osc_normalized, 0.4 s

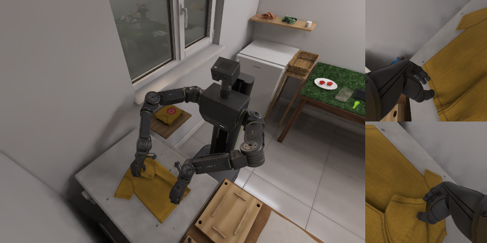R 654 -167 881, -13 0 -99, 99 1 -13, 26, tips 13 19 105, 17 58 105, 3 58 105, -11 58 102, -23 59 91. L 637 90 907, 0 0 -100, -100 -1 0, 22, tips 13 -22 104, 18 -57 105, 4 -57 105, -11 -57 102, -23 -59 91. Base. Camera 876 364 1843, -52 -45 -72, -63 77 -3

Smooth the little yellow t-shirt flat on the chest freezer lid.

[0.103, -0.015, 0.093, 0.005, -0.083, 0.000, 0.39, 0.000, 0.000, 0.000, 0.001, -0.006, 0.000, -0.002, -0.007, -0.003, 0.000, 0.000, 0.000, 0.000, 0.000, 0.000, 0.000, 0.000, 0.000, 0.000, 0.000, 0.000, 0.44, 0.000, 0.000, 0.000, 0.000, 0.000, 0.000, 0.000, 0.000, 0.000, 0.000, 0.000, 0.000, 0.000, 0.000, 0.000, 0.000, 0.000, 0.000]
